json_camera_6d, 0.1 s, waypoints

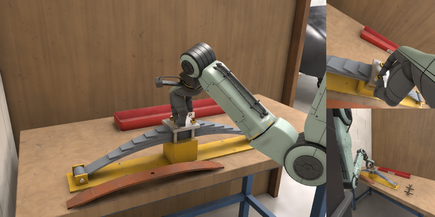R 47 49 915, -1 93 37, -15 -37 92, 3, tips 22 40 128, 24 70 131, 8 54 76, -14 52 68. Base. Camera 516, 0 -94 -35
{"arm": {"position": [0.047, 0.049, 0.915], "rotation": [-0.989, 0.049, -0.141, -0.149, -0.370, 0.917], "gripper": 0.003, "thumb": [0.022, 0.040, 0.128], "index": [0.024, 0.070, 0.131], "middle": [0.008, 0.054, 0.076], "ring": [-0.014, 0.052, 0.068]}, "base": [0.000, 0.000, 0.000]}

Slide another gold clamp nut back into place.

{"arm": {"position": [0.043, 0.049, 0.914], "rotation": [-0.989, 0.048, -0.142, -0.149, -0.369, 0.917], "gripper": 0.000, "thumb": [0.023, 0.048, 0.125], "index": [0.025, 0.061, 0.126], "middle": [0.008, 0.054, 0.076], "ring": [-0.014, 0.052, 0.068]}, "base": [0.000, 0.000, 0.000]}
